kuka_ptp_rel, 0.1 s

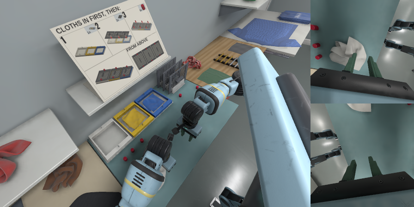R joints 111 26 -87 108 89 -89 -9, 441 -61 138, 0 5 -100, 100 0 0, 37. L joints 98 35 -73 114 82 -101 -13, 439 125 138, 0 -4 -100, -100 -1 0, 34. Torso joints 435. Base. Camera 281 257 821, 50 -42 -76, -72 -69 -9

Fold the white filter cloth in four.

R: PTP_REL {A1 -0.09, A2 -0.65, A3 -0.05, A4 -0.66, A5 -0.09, A6 0.03, A7 -1.01}
R: GRIP(37.7)
L: PTP_REL {A1 -0.19, A2 0.80, A3 0.08, A4 0.31, A5 -0.02, A6 0.13, A7 -1.01}
